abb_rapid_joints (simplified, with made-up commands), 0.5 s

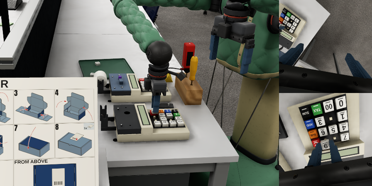R joints 96 10 -104 91 -84 77 -75, 741 180 82, 0 -1 -100, 43 90 -1, 21. L joints 110 67 -91 103 -79 105 -142, 716 467 353, 0 0 -100, 0 100 0, 110. Torso joints 523. Base. Camera 1478 1146 711, -51 -74 -43, -84 55 5
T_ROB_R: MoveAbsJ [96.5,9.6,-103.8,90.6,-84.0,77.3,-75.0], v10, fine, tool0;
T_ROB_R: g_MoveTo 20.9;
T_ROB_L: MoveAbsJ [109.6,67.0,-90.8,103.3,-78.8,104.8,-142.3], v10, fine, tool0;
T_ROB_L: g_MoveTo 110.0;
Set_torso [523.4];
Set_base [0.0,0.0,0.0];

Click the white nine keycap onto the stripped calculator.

T_ROB_R: MoveAbsJ [96.2,9.5,-103.9,90.5,-84.4,77.0,-75.5], v10, fine, tool0;
T_ROB_R: g_MoveTo 0.0;
T_ROB_L: MoveAbsJ [109.6,67.0,-90.8,103.3,-78.8,104.8,-142.4], v10, fine, tool0;
